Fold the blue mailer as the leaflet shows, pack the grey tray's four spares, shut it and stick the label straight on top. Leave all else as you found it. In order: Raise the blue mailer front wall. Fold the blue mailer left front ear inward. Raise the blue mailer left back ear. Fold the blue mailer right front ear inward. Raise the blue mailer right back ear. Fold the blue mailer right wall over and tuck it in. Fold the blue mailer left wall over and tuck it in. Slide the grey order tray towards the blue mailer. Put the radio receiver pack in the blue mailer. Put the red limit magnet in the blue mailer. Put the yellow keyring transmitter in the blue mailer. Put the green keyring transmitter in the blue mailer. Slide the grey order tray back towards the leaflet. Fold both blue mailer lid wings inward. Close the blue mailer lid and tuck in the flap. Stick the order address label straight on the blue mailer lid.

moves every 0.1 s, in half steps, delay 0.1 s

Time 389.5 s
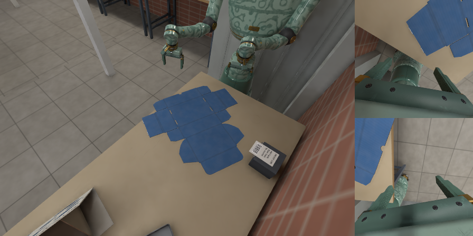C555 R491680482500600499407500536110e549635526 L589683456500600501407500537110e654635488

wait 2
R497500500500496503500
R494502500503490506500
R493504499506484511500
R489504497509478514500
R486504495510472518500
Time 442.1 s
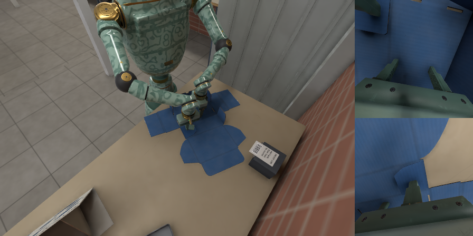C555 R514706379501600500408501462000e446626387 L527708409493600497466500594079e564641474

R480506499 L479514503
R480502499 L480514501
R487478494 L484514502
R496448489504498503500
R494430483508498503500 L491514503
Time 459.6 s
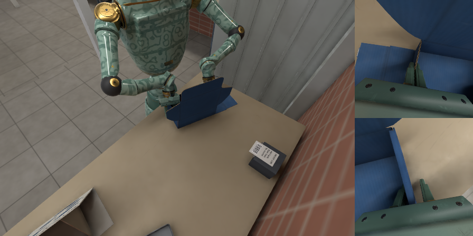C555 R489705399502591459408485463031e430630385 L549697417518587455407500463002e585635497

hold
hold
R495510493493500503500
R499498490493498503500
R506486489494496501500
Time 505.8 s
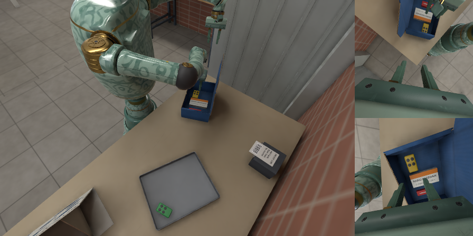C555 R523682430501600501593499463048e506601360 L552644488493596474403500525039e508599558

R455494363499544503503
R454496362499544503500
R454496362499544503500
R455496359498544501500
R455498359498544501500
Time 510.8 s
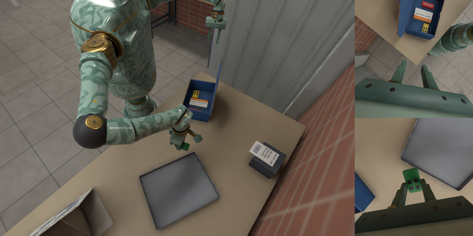C555 R505680348500600500462500407036e455596310 L551644487494597475403500524039e508599558

R540496630502494499500
R539498628500494500500
R542498629500494500500
R548498627502494499500
R550500626502494499500
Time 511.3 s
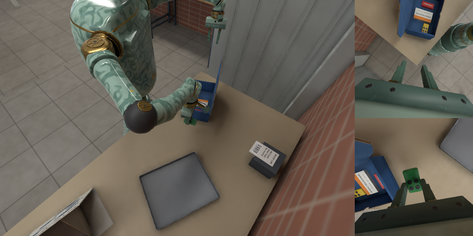C555 R516680382500600499467499405036e484599327 L551644487494597475403500524039e508599558

R553502624502494499500
R555500623
R555500623502496499500
R555502623502494499500
R555504623502494499500
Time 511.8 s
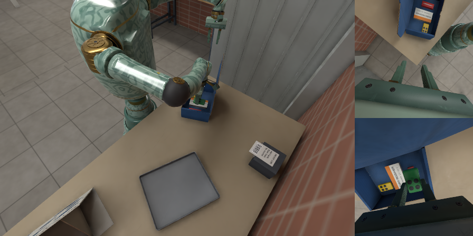C555 R530681414499600499472499404036e504602356 L551644488494597475403500524039e508599558

R553508617502494499500
R544526596
R532548568
R518576534502498496500
R508592509
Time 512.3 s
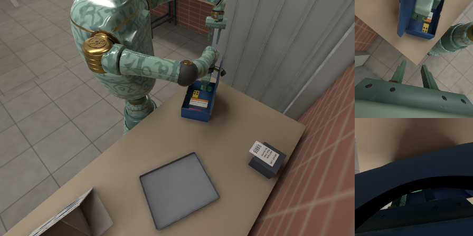C555 R541688440499600500475499403036e508611381 L551644488494597475403500524039e508599558

R502590496
R501572494
R501544494
R501522497500500500512
R501506497
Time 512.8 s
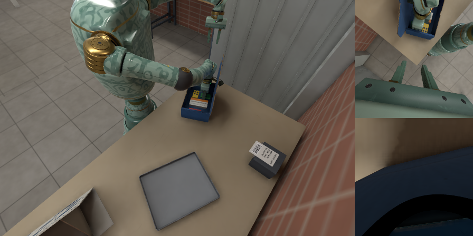C555 R541706440500600500476500403038e504622385 L551644488494597475403500525039e508599558

hold
hold
hold
hold
R497448499e513462484
R496400498e522430468
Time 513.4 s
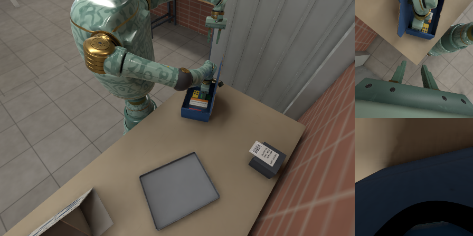C555 R541707440500600500476500403048e504622385 L551644488494597475403500524039e508599558

R492386488499498498500
R485402474500494500500
R473432443500488500500
R462462412498484501500
R452482390499480503500
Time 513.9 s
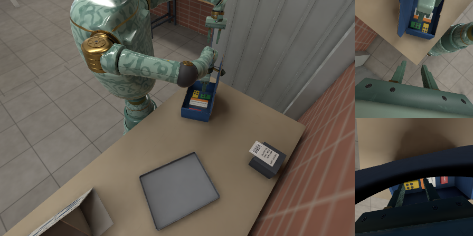C555 R537682431501600500482500402048e507604366 L552644488493596474403500525039e508599558

R448490381499478503497
R445496377499476503500
R447496379498476501500
R447496376498476501500
R449498375498476501500
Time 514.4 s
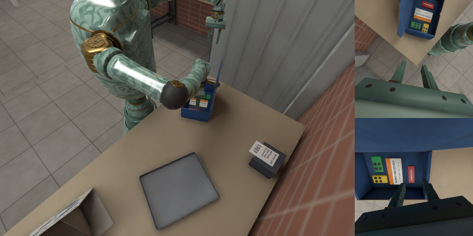C555 R524680401501600500502500400045e492601336 L551644488494596474403500525039e508599558

R456502375498476501500
R462506373499476503497
R473512371499476503500
R481518370498478501500
R488530375498478501500
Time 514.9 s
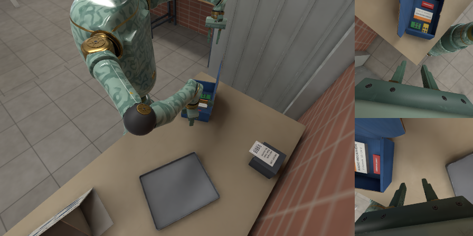C555 R515681371500600501522501402042e473600318 L551644488494596475403500524039e508599558

R489542381498476501500
R491560390497476499500
R491568405499478498497
R494546441499486498497
R498516479
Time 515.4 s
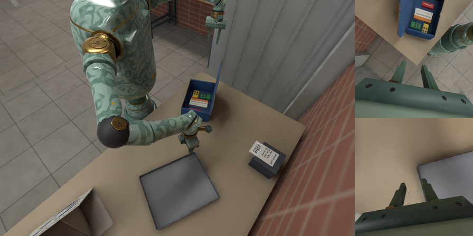C555 R512696340500600501542501409039e456605311 L551644487494597475403500524039e508599558

hold
hold
hold
hold
R498522501
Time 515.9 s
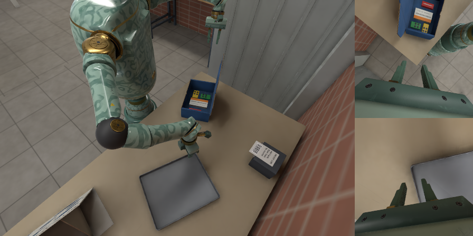C555 R513697339500600500543500410039e456605311 L551644487494597475403500525039e508599558

R499544503500500500493
R499550503
R500540500500500500494
R498524501
R498510501500500500474
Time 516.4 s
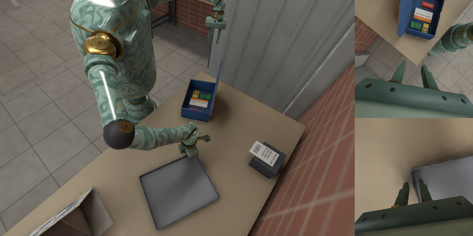C555 R513707339500600500543500410025e459610313 L551644487494597475403500525039e508599558

hold
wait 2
R499500498
R497498485e498492497
R494498466
R490498436
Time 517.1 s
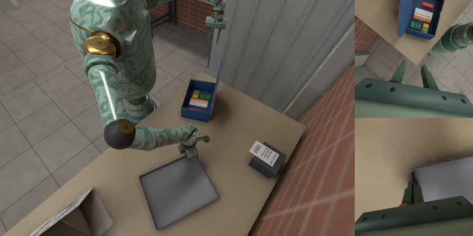C555 R512707337500600500543500410002e459609313 L551644488494596475403500524039e508599558

R487498414
R486498398
R484500392
R482498391
R477498392
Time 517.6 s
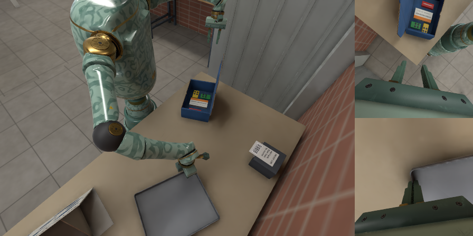C555 R509707313500600501544501410002e451608310 L551644488494597475403500524039e508599558

R470498395
R463498399
R455498402
R447498405
R441498407
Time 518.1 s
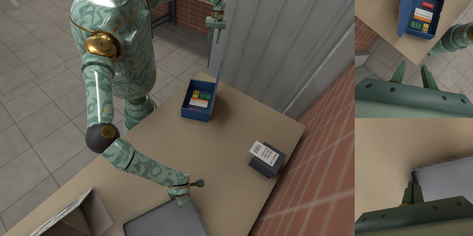C555 R500707286501600501544501410002e447609309 L551644487494597475403500524039e508599558

R438498409e493504500
R439498414
R442498418
R456498438
R471498461497502502523
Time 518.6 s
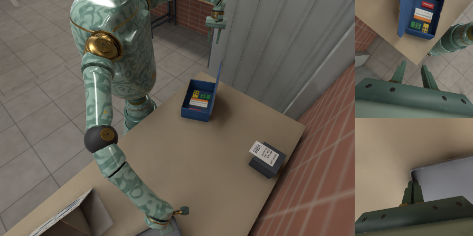C555 R485707264501600501544501410002e446613310 L551644487494597475403500524039e508599558

R488500482
hold
hold
R501492502
R502462511500498500500
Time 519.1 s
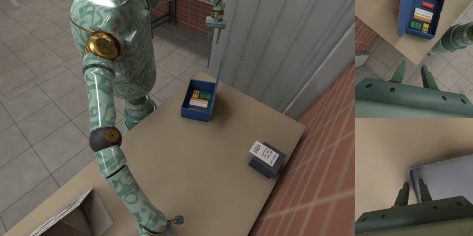C555 R483707260500600500543500410025e447614311 L551644487494597475403500524039e508599558

R507432524502496499500
R516426555503490498500
R525434587503484498500
R535442612506478498500
R540444623508476497503
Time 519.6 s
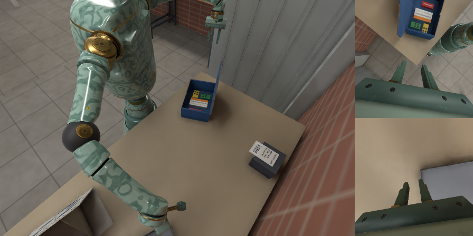C555 R486693271501600501549500413025e435601307 L551644487494597475403500525039e508599558

R541446627509476496500
R539446628509476496505
R539448628508476497500
R540448630508476497500 L501500497
R542448629509476496500 L505502482
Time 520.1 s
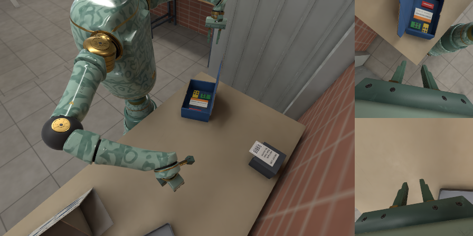C555 R497677307504600507568503427030e428596306 L551644487494597475403500525039e509599557

R542446629509476496500 L507506464
R541446627509476496500e542498498 L510506454501500502500
R539448628508476497504 L512506453
R542446629508476497500 L512506453
R545448629508474497500 L510506454500500500500
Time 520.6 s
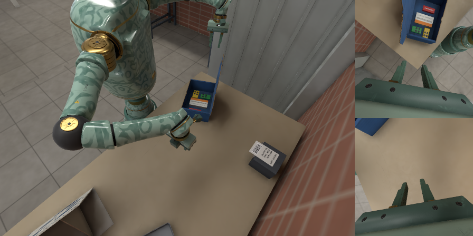C555 R507664340505599515582504443034e440596307 L554646477492597475403499525039e515600549

R553450621509474496500 L510506454
R567454612509476496500 L511508456501500502500
R581460602508476497500 L513510459
R595466593507476495505 L520512465
R604482574507476495500 L526518475498500501500
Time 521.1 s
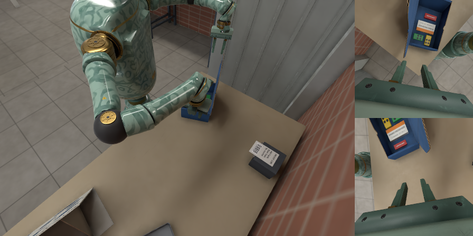C555 R525652369503598522593505464034e468596315 L557648466491597476403497525039e521601539

R600498551507478495500 L528520484
R564504527 L519512492500500500500
R524502508502496496500
L497498499
hold
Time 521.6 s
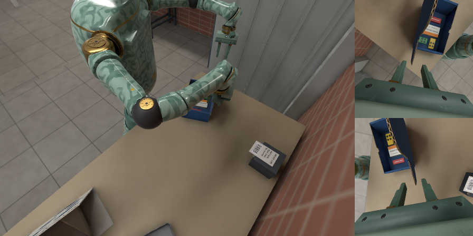C555 R541651379502597526597504476039e480598323 L562651463490597476403496525039e523603535

hold
hold
R500528507 L495526493
R497554514 L491552487
R498560516 L492560484
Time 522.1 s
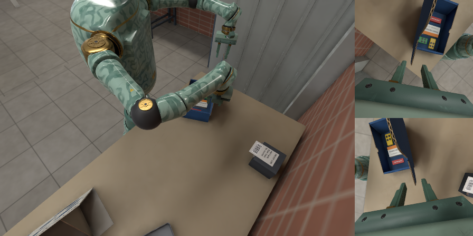C555 R541655380503597526597504476039e481601324 L561655462490597476403497525039e523606534

R502546513499500498460 L497548488500500500461
R500528507 L497528495
R499510503
L497498499
R496496501500506500500 L497498499500494500500
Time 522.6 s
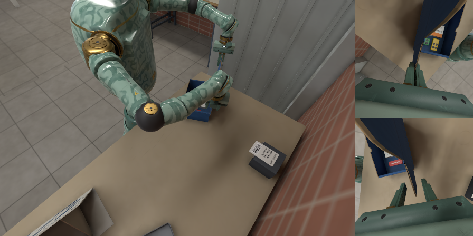C555 R542663382503597526597503476039e481604325 L561664460490597476403497525002e523610532

R487496506500530500500 L486498500500470500500
R478496510498556501500 L474496501502444499500
R472498516498570501500e485482486 L466496499502430499500
R473498521498572501500e490482490 L466498496503428501500
R477498523498572501500e502484499 L470498491503428501500
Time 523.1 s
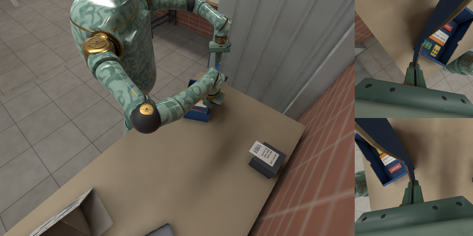C555 R538663384512597522583503445002e479602323 L556663460500597475400498491002e520609538

R481498525498572501500 L470498489504428502500
R485498527498572501500 L473498485504428502500
R486498529498572501500 L473498482503430501500
R490498531498572501500 L478500479503430501500
R494498531498572501500 L481500476503428501500
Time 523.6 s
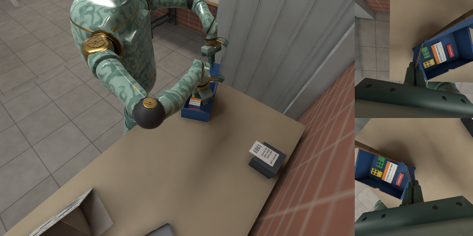C555 R533663390522597509532502405002e482599325 L549663457516597482427499431002e521605537

R500498532498572501500 L485500474503428501500
R503498529497570499500 L488498475503428501500
R506498530497570499500 L491500472503428501500
R509498528497568499540 L494500473503434501540
R505500518499544498540 L498500482501458502540
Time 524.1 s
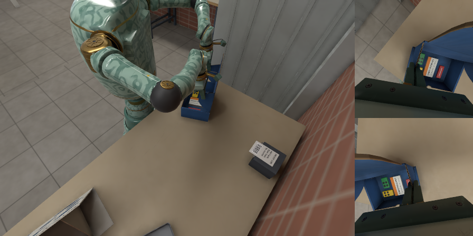C555 R533663398521597492468499405002e494593337 L545663450523597497484500401002e527600524

R500500507502516499539 L498502494500484500540
L497498499500496500512
R497496499500494500500 L497496502500506500500
R493494490500468500500 L499492513498532501500
R489490476502442499508 L501490526497558502507
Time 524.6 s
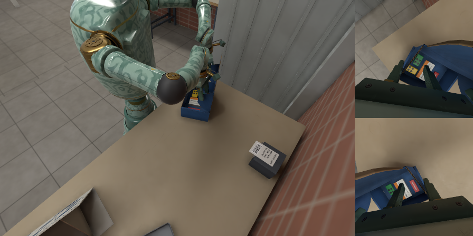C555 R534663400519597488451499413050e497592341 L545663448523597502502501400050e529598519

R483484468502430499500 L499484534496570501500
R478478464502426499500 L497478538497574499500
R473472458503426501500 L497474548497574499500
R468472449503426501500 L496470558497574499500
R465474442505426497500 L496472568493574500500
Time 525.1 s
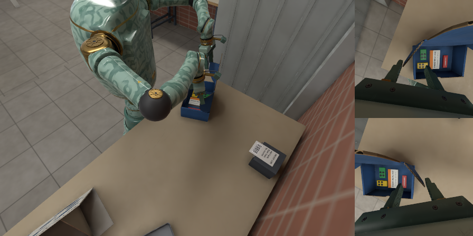C555 R528657390523597505516502401058e480594323 L545658459518597485439499420057e520601541

R467482438510428490503 L500480568486572497503
R491506451524434481500 L517504546469566494500
R518528466537442472496 L532526519456558492496e440568551
R534540475543446468500 L542540505448554492500e448594526
R539542479544450465500 L546542500446550491500e458602499
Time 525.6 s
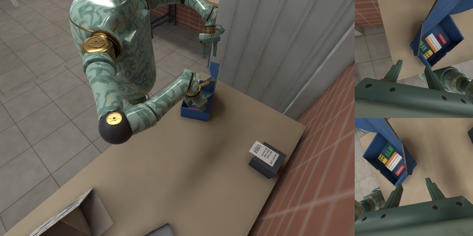C555 R525657379525591534566510425057e459600311 L548657470507591458407491465056e508608556

R540542480544454465493e476568507 L545542498444546489494e472602473
R540542480542454466500e496594522 L542542498446546491500e491590451
R536546482543454468500e517608539 L542544498447546493500
R534540486540460470500e532592546 L538538496451540492500
R520524494525478480500 L521522495469524494500
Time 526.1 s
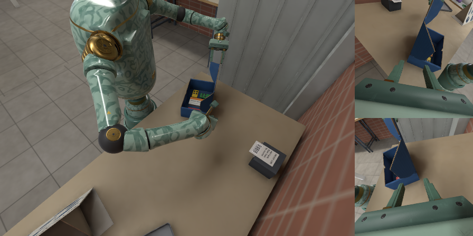C555 R536669373522557579595507469050e456623317 L560669471482557420402493517051e505633544

R504506499509492492500
hold
hold
hold
L502500499
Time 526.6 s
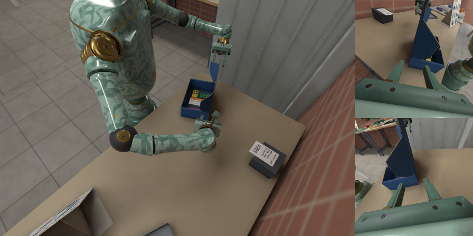C555 R538670372520550584597503476050e457626318 L562671470477550416403497524051e506634541

R499500503
hold
hold
hold
R498498533 L485500474499500498500
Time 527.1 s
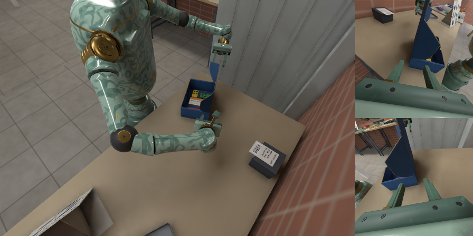C555 R538671373519550584597503476050e457626319 L562671470477550416403497524051e506634541

R495498564499502496496 L469500451499502496496
R495500574 L463500445
R496500565 L468498449
R498498554499500498500 L474498455499500498500
R500498546499500498509 L479500461499500498509
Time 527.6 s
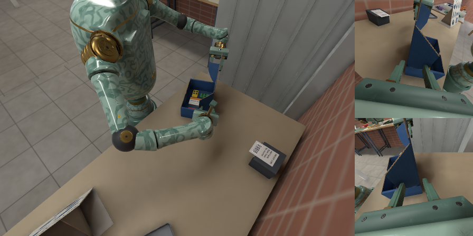C555 R537671389521550584597501475046e458628320 L555671457478550416403499525047e504638540

R503498539 L484500465
R505498540 L485500464
R510498539e520504511 L489500462
R513500537e523504513 L493500461
R518500536e526506516 L497498461
